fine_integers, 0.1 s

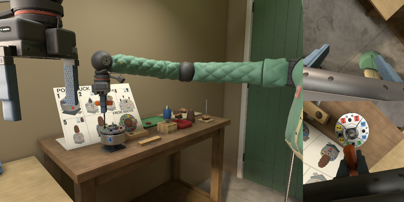R 910 51 175, 0 0 -100, -34 94 0, 15. L 705 566 295, 0 0 -100, 0 -100 0, 110. Base. Camera 447 827 350, 30 -94 -16, -95 -30 -1
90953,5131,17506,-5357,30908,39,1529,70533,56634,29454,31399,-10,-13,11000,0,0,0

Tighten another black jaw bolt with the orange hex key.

90939,5005,17537,2689,31257,0,597,70517,56651,29452,31391,-8,-16,11000,0,4,0
